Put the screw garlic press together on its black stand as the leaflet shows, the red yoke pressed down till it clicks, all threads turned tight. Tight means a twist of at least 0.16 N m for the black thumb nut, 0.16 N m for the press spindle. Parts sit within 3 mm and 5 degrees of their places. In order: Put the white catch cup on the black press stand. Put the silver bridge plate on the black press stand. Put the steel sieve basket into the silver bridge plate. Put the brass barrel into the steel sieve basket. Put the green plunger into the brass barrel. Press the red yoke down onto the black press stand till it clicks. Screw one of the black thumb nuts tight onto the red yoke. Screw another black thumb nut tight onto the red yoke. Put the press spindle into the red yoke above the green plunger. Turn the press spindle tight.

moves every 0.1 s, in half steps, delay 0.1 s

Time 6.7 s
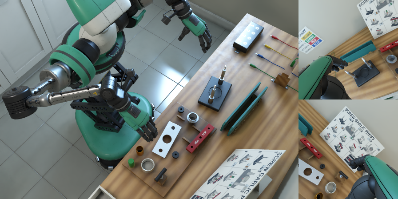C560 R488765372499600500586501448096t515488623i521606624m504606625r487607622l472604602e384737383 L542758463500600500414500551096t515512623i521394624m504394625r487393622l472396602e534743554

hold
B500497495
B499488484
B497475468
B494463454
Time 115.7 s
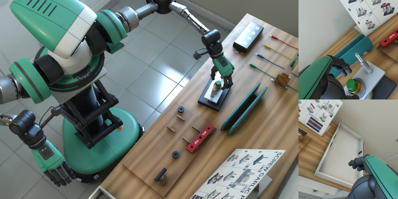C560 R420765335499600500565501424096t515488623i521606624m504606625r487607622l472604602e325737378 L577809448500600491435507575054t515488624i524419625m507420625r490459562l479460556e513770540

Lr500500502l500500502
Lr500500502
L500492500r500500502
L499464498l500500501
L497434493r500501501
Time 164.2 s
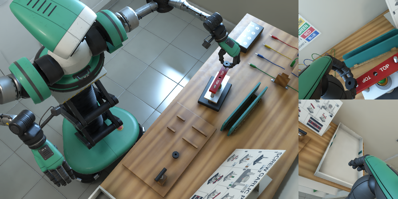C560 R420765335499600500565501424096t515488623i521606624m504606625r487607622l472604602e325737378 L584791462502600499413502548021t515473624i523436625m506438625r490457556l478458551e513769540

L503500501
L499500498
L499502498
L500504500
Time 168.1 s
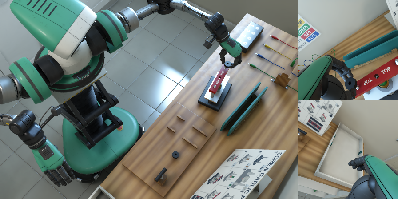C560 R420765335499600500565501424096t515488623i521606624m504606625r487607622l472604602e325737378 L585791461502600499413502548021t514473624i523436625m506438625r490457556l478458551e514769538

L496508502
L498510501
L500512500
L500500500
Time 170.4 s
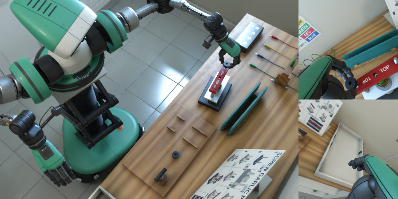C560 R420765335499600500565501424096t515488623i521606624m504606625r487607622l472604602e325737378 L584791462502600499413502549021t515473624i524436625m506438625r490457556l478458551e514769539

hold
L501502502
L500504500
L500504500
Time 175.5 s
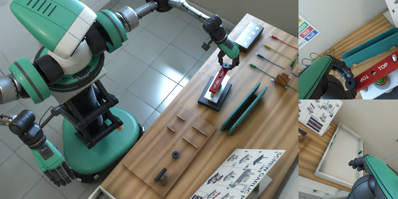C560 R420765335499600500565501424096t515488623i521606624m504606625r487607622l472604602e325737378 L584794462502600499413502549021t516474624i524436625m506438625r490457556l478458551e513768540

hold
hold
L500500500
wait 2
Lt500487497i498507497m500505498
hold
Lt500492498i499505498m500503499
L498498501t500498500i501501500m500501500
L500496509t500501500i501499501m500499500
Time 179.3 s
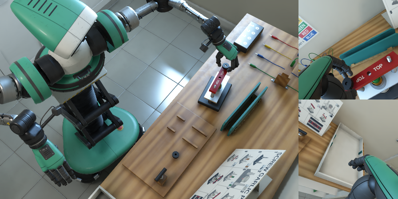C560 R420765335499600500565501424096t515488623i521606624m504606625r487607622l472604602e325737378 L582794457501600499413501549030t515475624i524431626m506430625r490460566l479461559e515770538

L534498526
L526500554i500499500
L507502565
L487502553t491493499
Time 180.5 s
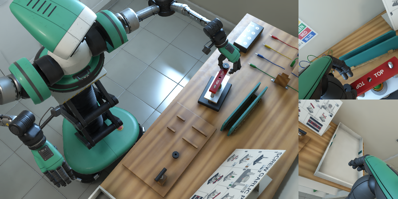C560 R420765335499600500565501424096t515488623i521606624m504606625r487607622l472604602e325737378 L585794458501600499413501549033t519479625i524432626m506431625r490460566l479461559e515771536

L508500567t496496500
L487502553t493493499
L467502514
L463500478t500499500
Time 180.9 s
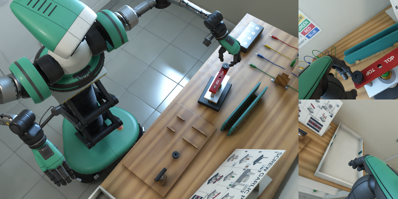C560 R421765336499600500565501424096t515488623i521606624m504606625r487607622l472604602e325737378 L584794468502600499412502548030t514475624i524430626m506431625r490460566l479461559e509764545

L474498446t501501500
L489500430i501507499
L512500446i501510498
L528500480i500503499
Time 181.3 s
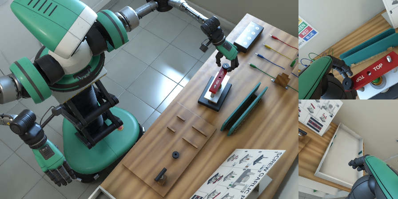C560 R420765335499600500565501424096t515488623i521606624m504606625r487607622l472604602e325737378 L582794457501600499413501549030t515476624i524431625m506430625r490460566l479461559e515770538

L534498526i500499500
L526500554i500498501
L506500568t495497500
L487502553t491493499e461462548
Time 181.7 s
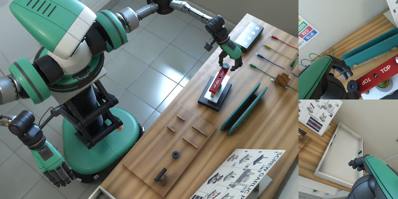C560 R420765335499600500565501424096t515488623i521606624m504606625r487607622l472604602e325737378 L586794465501600499413502548033t517479625i524430626m506431625r490460566l479461559e512767541

L468500515t497496500e475478527
L464498475t500499500
L473500444
L489500430i501507499
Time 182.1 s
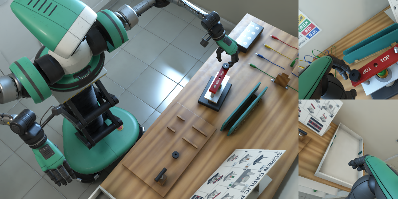C560 R421765336499600500565501424096t515488623i521606624m504606625r487607622l472604602e325737378 L582794464502600499412502548034t515475624i524424626m506429625r490460566l479461559e511766543

L511500448i500509498
L529498482i500503499
L534498526i499500500
L526500554i500499501
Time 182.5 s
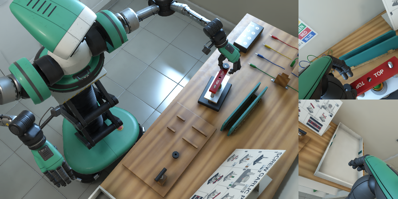C560 R420765335499600500565501424096t515488623i521606624m504606625r487607622l472604602e325737378 L585794458501600499413501549032t520478625i524432625m506431625r490460566l479461559e515771537

L508502567
L487502553t492493499
L468502515t497497499
L462500476t500499500
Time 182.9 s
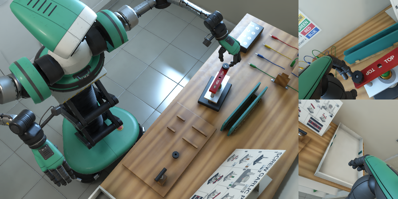C560 R421765336499600500565501424096t515488623i521606624m504606625r487607622l472604602e325737378 L584794468502600499412502548030t514475624i524430626m506431625r490460566l479461559e509764545

L473500444t501501500i500501499
L489500430i501507498
L511500448i500509498
L528498480i500502500
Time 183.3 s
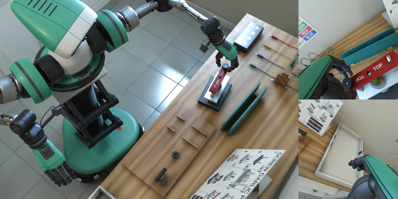C560 R420765335499600500565501424096t515488623i521606624m504606625r487607622l472604602e325737378 L582795458501600499413501549030t515476624i524431625m506430625r490460566l479461559e514770538

L534498524
L530500548
L521500543t495497499i500499500
Lt493492499
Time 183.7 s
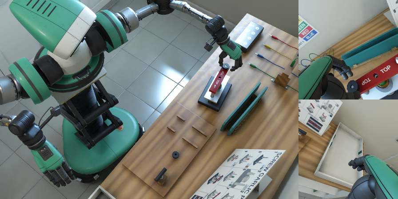C560 R420765335500600500565501424096t515488623i521606624m504606625r487607622l472604602e325737378 L587794463501600499412502548035t517481625i524431625m506431625r490460566l479461559e514769539

Lt496492499
Lt499497500
hold
Lt502498500
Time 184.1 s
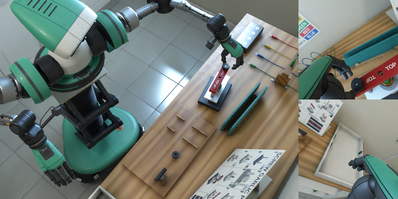C560 R420765335499600500565501424096t515488623i521606624m504606625r487607622l472604602e325737378 L587794463501600499413501549030t513476624i524430625m506431625r490460566l479461559e514769539

L496500506
L487500524
L475500532t502499500
L464498513t501501500
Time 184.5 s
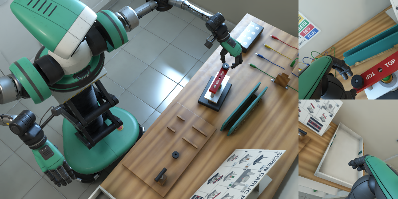C560 R421765335499600500565501424096t515488623i521606624m504606625r487607622l472604602e325737378 L585795467502600499413502548029t515474624i524430625m506431625r490460566l479461559e510765543

L463500478
L474500446
L490500432t500501500i501509499
L511500448i500510499
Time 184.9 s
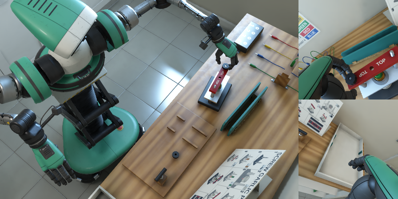C560 R421765336499600500565501424096t515488623i521606624m504606625r487607622l472604602e325737378 L581795460501600499412502548032t515475624i524429625m506428626r490460566l479461559e513768541

L528498480i500503500
L534498524i500499500
L526500554
L508502567
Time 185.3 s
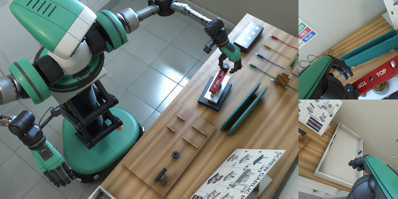C560 R420765335499600500565501424096t515488623i521606624m504606625r487607622l472604602e325737378 L586794461501600499413501549035t521481625i524431625m506431625r490460566l479461559e514770539

L487502553t492493499
L467500514t497496499
L462498476t500499500
L474500446
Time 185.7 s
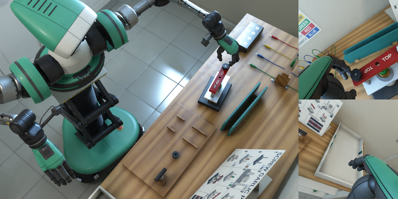C560 R421765336499600500565501424096t515488623i521606624m504606625r487607622l472604602e325737378 L582795467502600499412502548032t514475624i523424626m506431625r490460566l479461559e509763545

L489500430i501508499
L510500447i500510499
L528498480i500503500
L534500526i500499500
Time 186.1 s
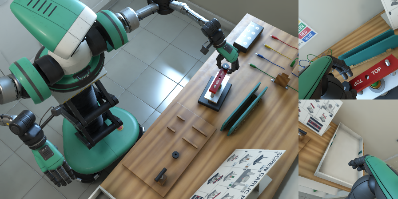C560 R420765335499600500565501424096t515488623i521606624m504606625r487607622l472604602e325737378 L583795457501600499413501549029t515476624i524432625m506431625r490460566l479461559e515771537

L526500554
L508500567
L487502553t492494499
L468502515t497497499
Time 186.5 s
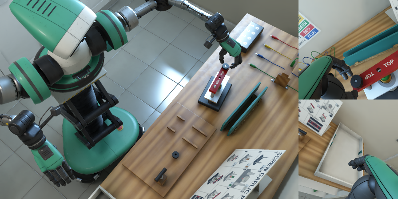C560 R420765335499600500565501424096t515488623i521606624m504606625r487607622l472604602e325737378 L585795468502600499413502548031t515476624i524431625m506431625r490460566l479461559e510764544

L462500476t500499500
L475500443t501500500
L489500430i501507499
L511500448i500510499
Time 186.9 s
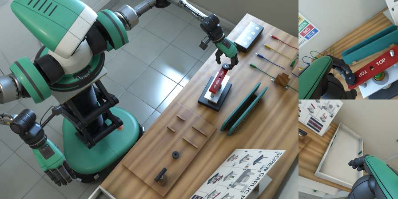C560 R421765335499600500565501424096t515488623i521606624m504606625r487607622l472604602e325737378 L581795460501600499412502548032t515475624i524429625m506428626r490460566l479461559e512767541

L527498483i500503500
L534500524i500500501
L525500552i500499500
L507500565i500499500
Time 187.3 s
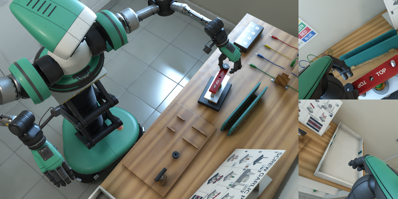C560 R420765335499600500565501424096t515488623i521606624m504606625r487607622l472604602e325737378 L585795461501600499413501549035t521481625i524431626m506431625r490460566l479461559e514769539

L487502553t493494499
L469502515
L465500477t500499500
L474498446t501500500
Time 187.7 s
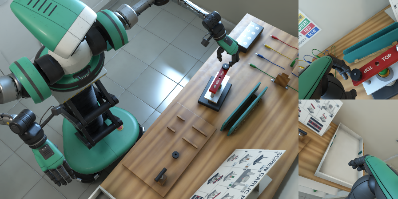C560 R421765336499600500565501424096t515488623i521606624m504606625r487607622l472604602e325737378 L582795467502600499412502548033t514475624i523424626m506431625r490460566l479461559e508762545

L488500433i501507499
L510498447i501510498
L526498476i500504499
L533498522i500501500
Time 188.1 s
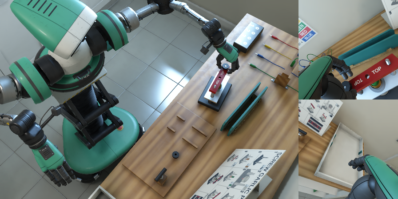C560 R420765335499600500565501424096t515488623i521606624m504606625r487607622l472604602e325737378 L583795457501600499413501549029t515475624i524432625m506431625r490460566l479461559e515772537

L524500546i500499501
L501502535
L485502514i500499500
L485502501t489495499
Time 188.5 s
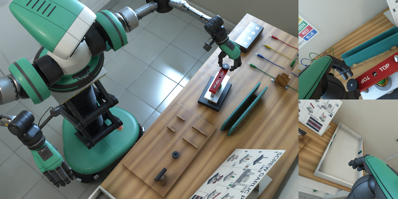C560 R420765335499600500565501424096t515488623i521606624m504606625r487607622l472604602e325737378 L584795462502600499413502548031t517477624i524431626m506431625r490460566l479461559e512767541

Lt496498500
Lt500499500
Lt502501500
hold
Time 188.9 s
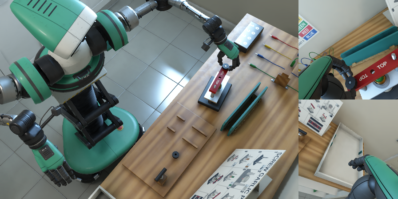C560 R420765335499600500565501424096t515488623i521606624m504606625r487607622l472604602e325737378 L583795462501600499413502549029t514475624i524431625m506431625r490460566l479461559e512767541

hold
Lt500496500i500503500m500504500
L502498499i500504500m500505500
Li500505500
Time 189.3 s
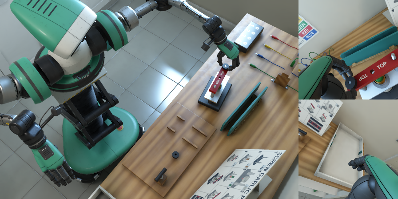C560 R420765335499600500565501424096t515488623i521606624m504606625r487607622l472604602e325737378 L583795462501600499413502549025t515474624i524433625m506433625r490460566l479461559e512767541

Lt500501500i500505500m500499500
L500498500t501499500i500501500m500501500
L500498500500502500500t501489497i499504498m500506498r500500499l500500499
L500498500500512500500t502480494i498508497m499510496r500500497l500500497
L500498500500522500500t502483495i499507498m499507497l501500497
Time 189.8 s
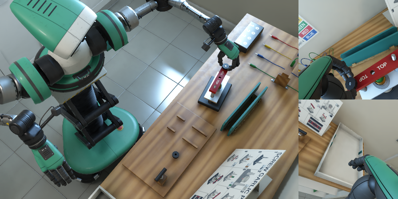C560 R420765335499600500565501424096t515488623i521606624m504606625r487607622l472604602e325737378 L583795462501600499413501550023t515473624i524435625m507435625r490460565l479461559e512767541

L500498500499528498500t502481495i499508498m500508497r500500497
L500498500499530498500t501480494m500508497r500500497l501499497
L500498500500530500500t500479493i499509497m500509496
L499498498500530500500t499477492i498511497m500510496r500500497l500500498
